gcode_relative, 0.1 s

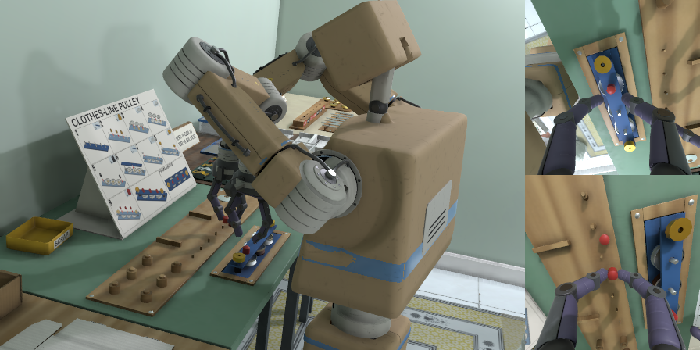R 383 -52 48, -1 0 -100, -100 7 1, 12, tips 0 -14 145, 0 14 146. L 268 49 75, 0 -3 -100, 100 -5 0, 26, tips 0 22 146, 0 -21 146. Base. Camera -325 1147 635, 44 -84 -32, -87 -49 9

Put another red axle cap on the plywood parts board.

T1 G91 G1 X-0.1 Y0.0 Z-5.5 A0.0 B0.0 C0.0 S0.0
T1 M100 (thumb) 0.0 -1.2 -0.1
T2 G91 G1 X-0.3 Y0.8 Z-0.1 A0.5 B0.0 C-0.4 S26.2
